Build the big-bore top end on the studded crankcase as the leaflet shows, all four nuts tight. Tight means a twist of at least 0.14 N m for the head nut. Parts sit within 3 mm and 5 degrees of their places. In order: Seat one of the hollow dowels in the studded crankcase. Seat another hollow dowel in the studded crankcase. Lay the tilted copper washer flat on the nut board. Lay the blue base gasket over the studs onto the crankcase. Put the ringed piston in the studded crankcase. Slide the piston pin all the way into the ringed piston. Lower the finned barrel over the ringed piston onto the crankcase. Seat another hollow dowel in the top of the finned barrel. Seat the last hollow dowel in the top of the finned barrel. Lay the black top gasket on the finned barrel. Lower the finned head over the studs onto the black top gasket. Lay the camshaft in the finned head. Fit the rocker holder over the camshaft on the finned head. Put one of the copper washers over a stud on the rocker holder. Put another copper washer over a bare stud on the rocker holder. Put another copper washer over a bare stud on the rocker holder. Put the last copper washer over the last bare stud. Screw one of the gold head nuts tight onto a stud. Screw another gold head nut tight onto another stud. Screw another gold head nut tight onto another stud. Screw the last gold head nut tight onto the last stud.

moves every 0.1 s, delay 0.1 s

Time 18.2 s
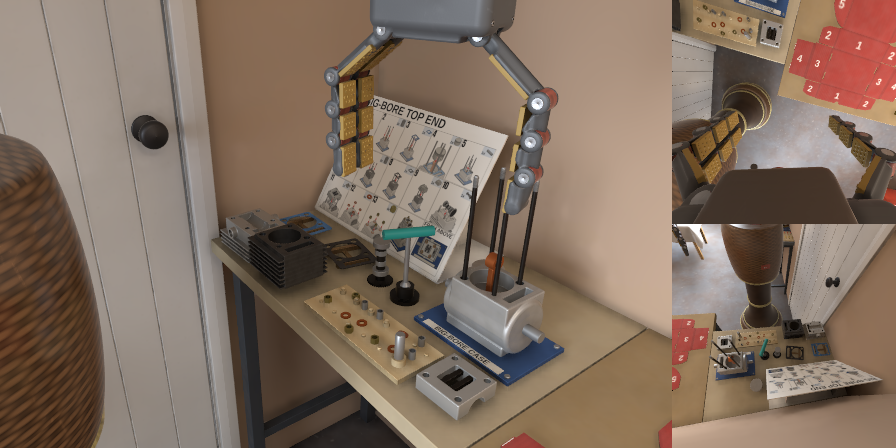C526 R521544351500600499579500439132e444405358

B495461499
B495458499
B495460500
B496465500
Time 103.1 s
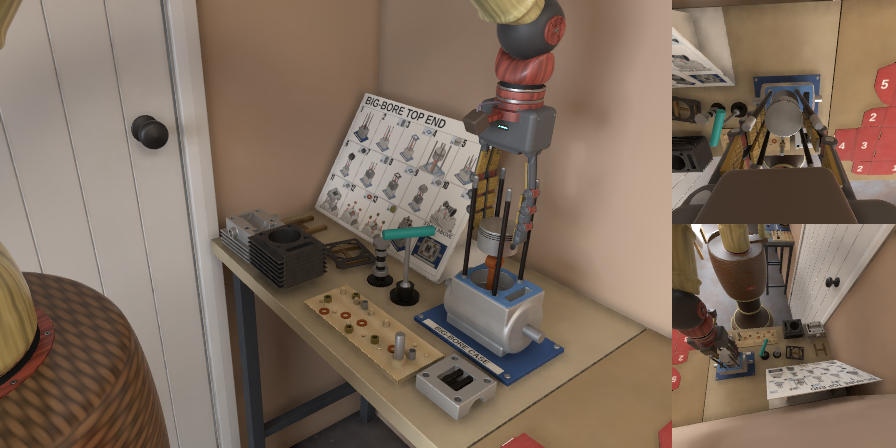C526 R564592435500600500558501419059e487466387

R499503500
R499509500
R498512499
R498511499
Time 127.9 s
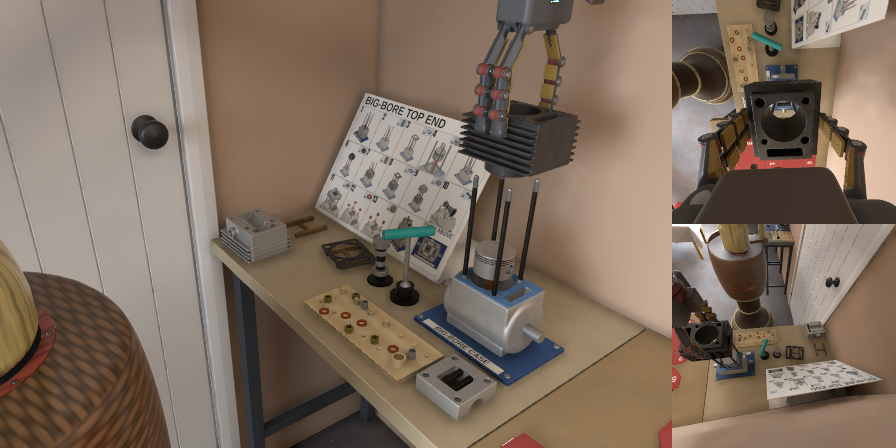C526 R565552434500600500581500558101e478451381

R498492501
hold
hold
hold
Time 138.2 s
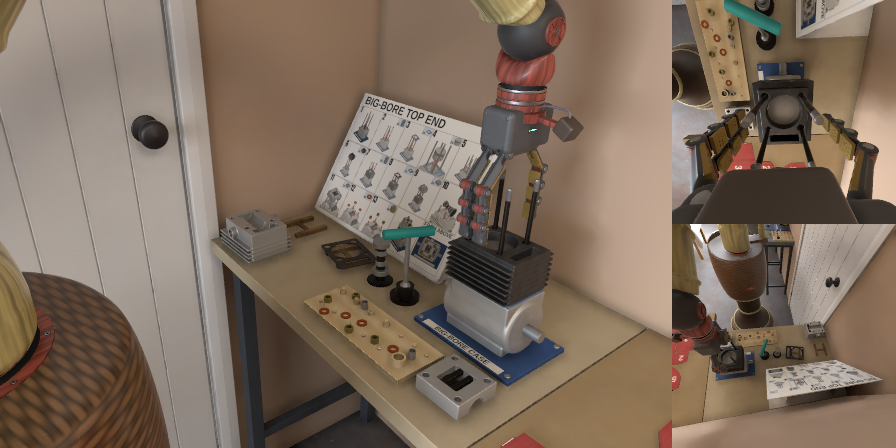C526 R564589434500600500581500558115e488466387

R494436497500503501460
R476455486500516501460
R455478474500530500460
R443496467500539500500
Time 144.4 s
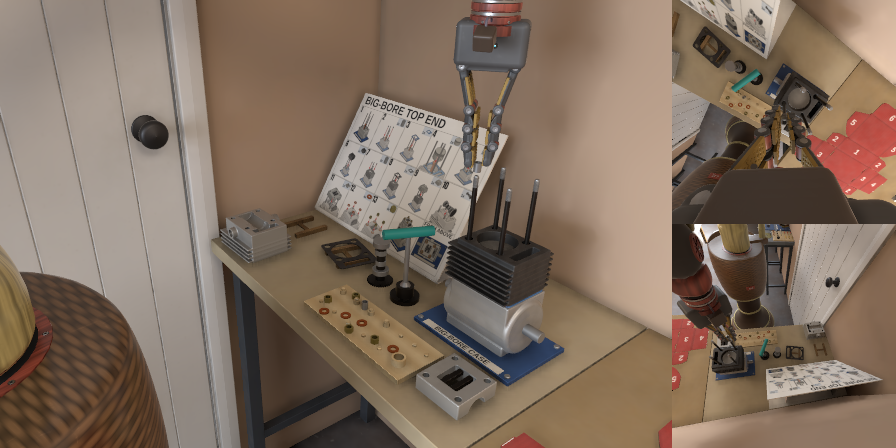C526 R554566438500600500594500466010e475451384

R499507499
R499505499
hold
hold
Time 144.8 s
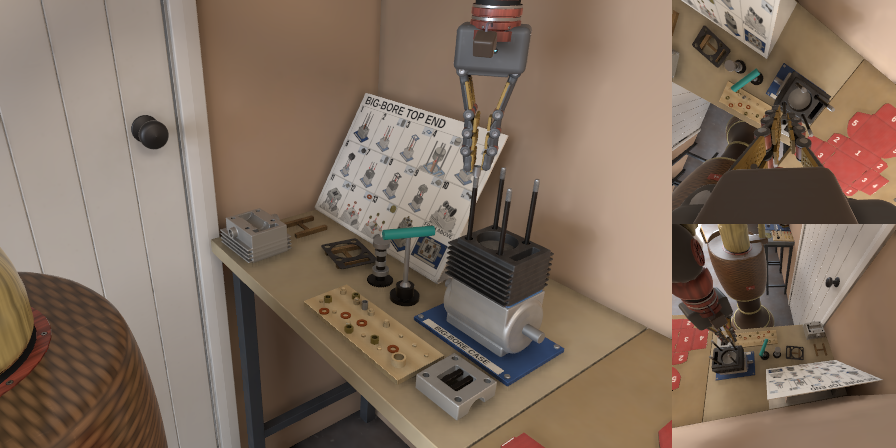C526 R554567438500600500594500466010e476452384

R499504498
R500503497
R501503498
R501503499
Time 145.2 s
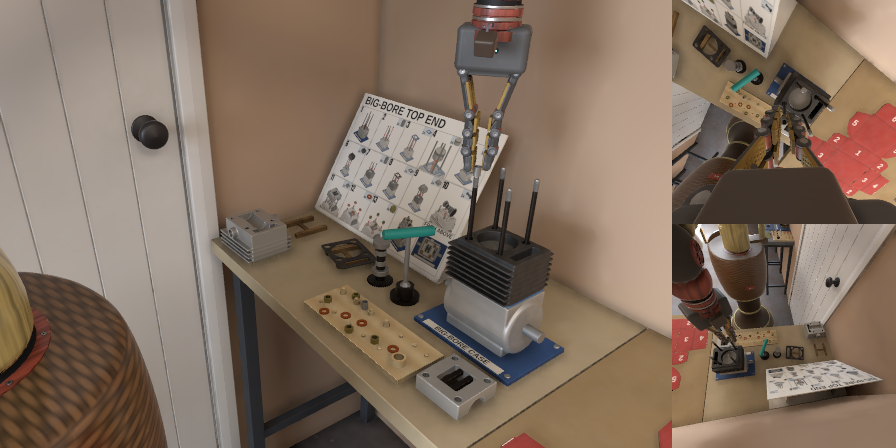C526 R554567438499600500594501466010e476453384

R500498501
R499496502
R498496502
R498497502
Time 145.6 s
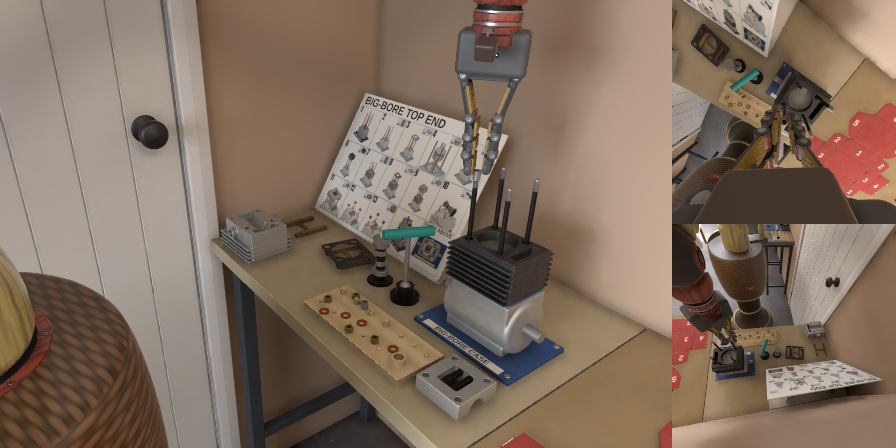C526 R554568438499600499594501466010e476453384

R497497501
hold
R497497500
R497497499
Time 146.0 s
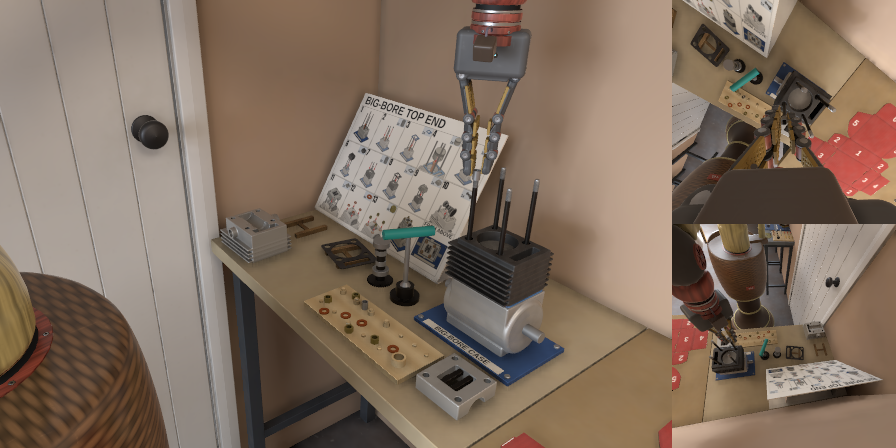C526 R554568438499600499594500466010e476453384

R498497498
hold
R500497498
R500498499
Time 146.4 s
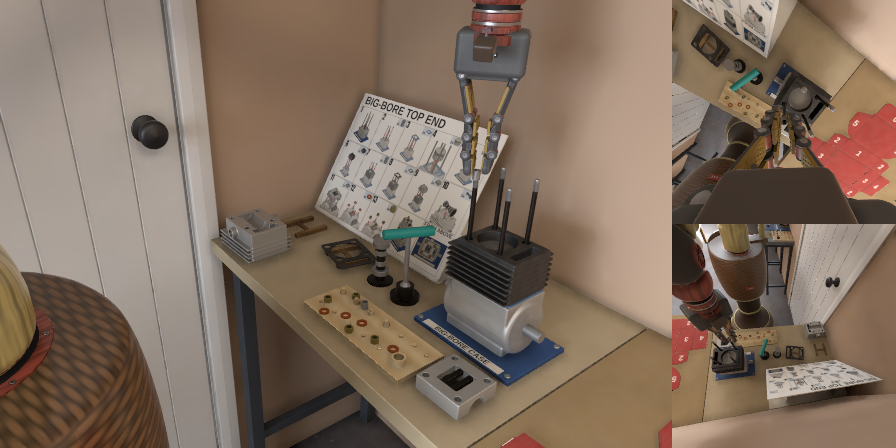C526 R554568438499600500594501467010e475452384

R499498500
R498498501
R498499501
hold
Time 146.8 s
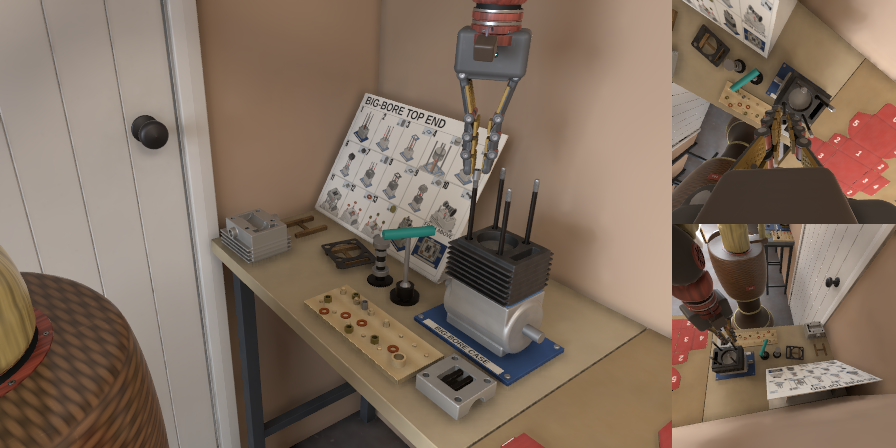C526 R554568438499600500594501466010e476452384

R499500500
hold
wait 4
R498497500
hold
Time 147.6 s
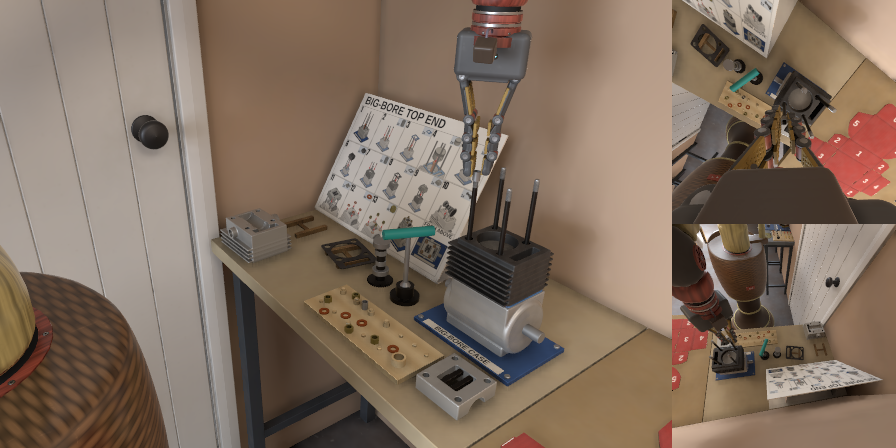C526 R554569438499600500594501466010e476453384

R498497499
hold
hold
R498508500
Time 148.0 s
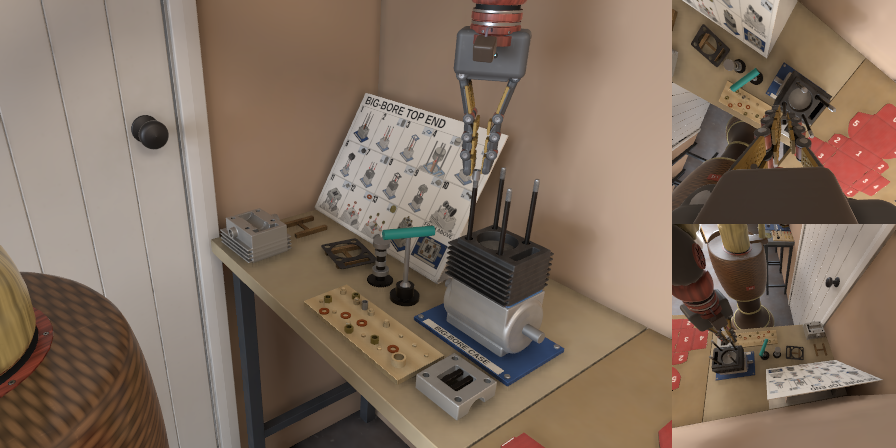C526 R554568438499600500594501466010e476452384

R498519500
R498531500
R498537500
R498537500
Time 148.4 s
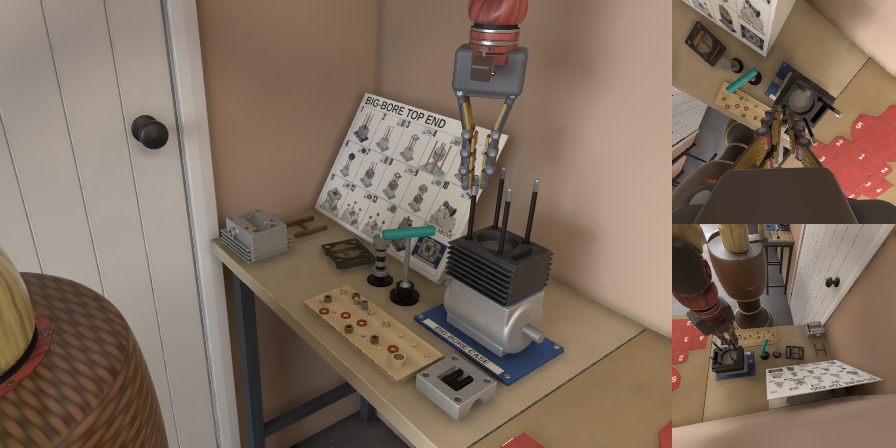C526 R554576438499600500594501466010e478456386

R498531500
R498521500
R497513499
R497509500
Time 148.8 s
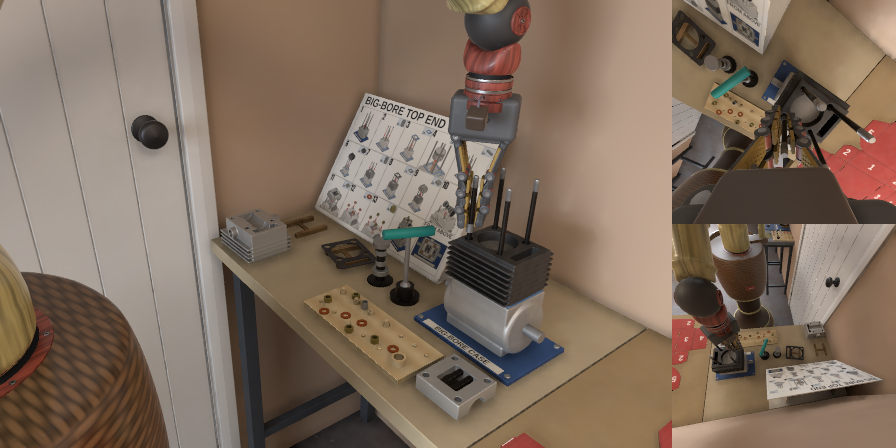C526 R554591438499600500594501467010e482462388

R498508500
R498504500
hold
R498498500
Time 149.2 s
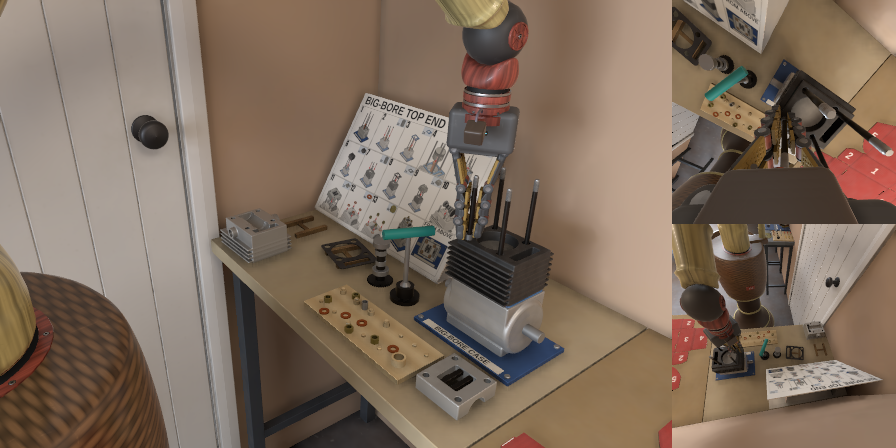C526 R554594438499600500594501467010e483463389

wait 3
R498497500500500500510
R498497500500500500508
hold
hold
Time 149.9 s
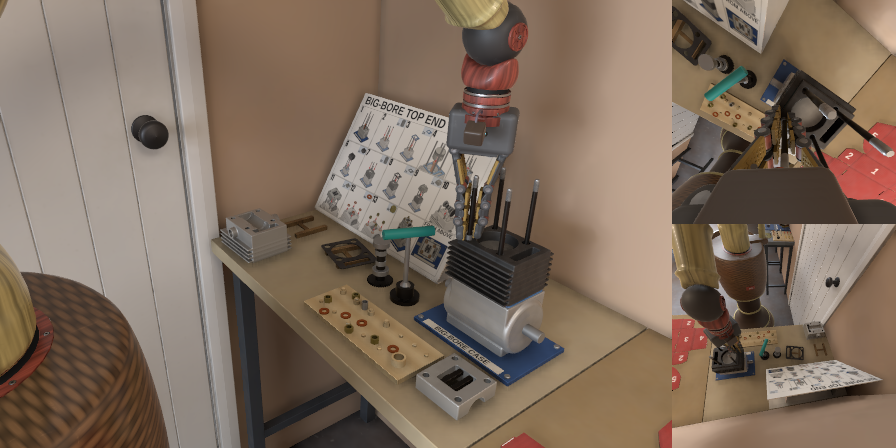C526 R554594438499600500594501467011e483463389

hold
hold
hold
hold
R499486499
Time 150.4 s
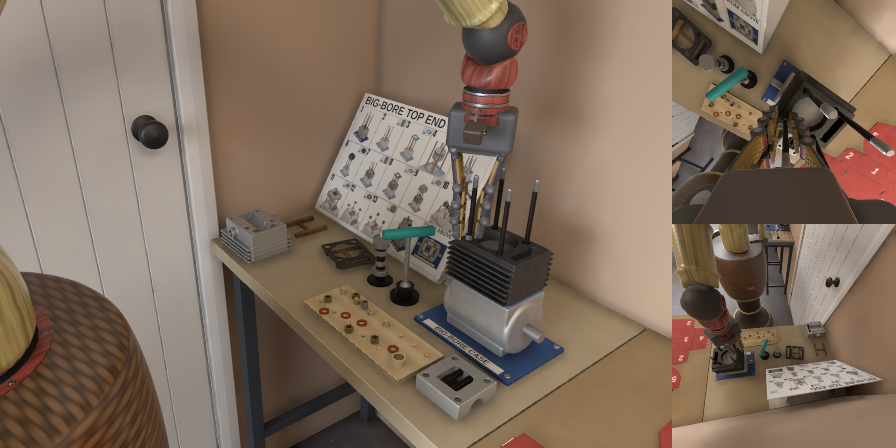C526 R553594438499600500594501467018e483463389

R499473499
R499458500
R497450499500502500500
R497446500500510500500
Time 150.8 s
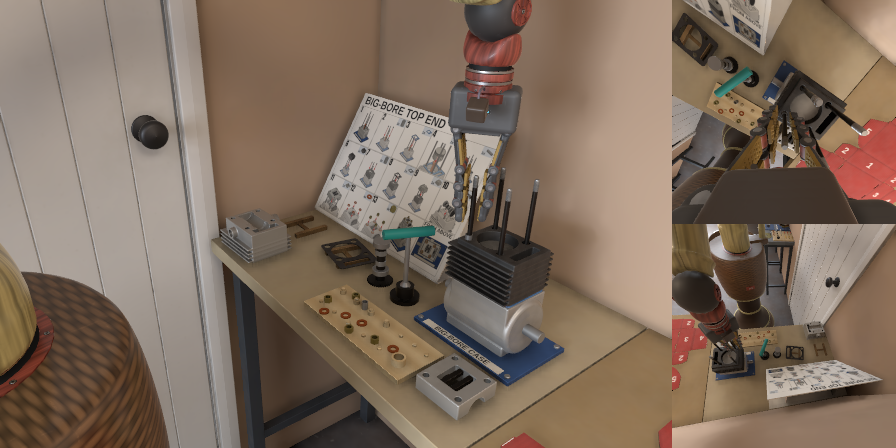C526 R554584438499600500594500467018e480458387

R494451501500521501500
R483467504500533501500
R472483506500542500500
R464493507500546500500
